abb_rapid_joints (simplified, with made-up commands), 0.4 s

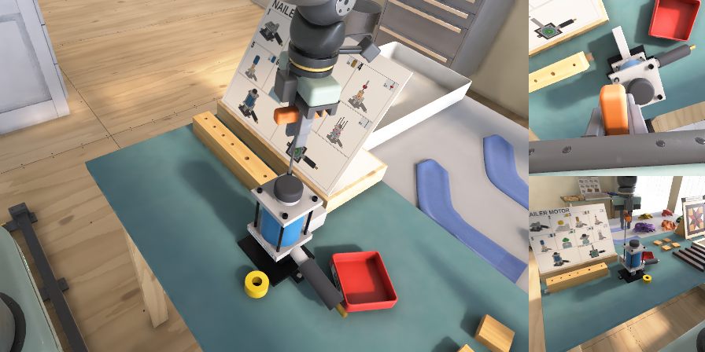R joints 2 25 0 93 0 62 14, 567 -21 1093, -1 0 -100, -29 -96 0, 19. Torso joints 575. Camera 200 -342 1474, 49 51 -71, 78 -62 9
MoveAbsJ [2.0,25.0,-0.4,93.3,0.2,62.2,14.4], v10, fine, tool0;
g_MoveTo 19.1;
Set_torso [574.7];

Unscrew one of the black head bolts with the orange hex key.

MoveAbsJ [10.2,25.2,10.3,93.5,-5.1,61.8,-36.3], v150, fine, tool0;
g_MoveTo 0.0;
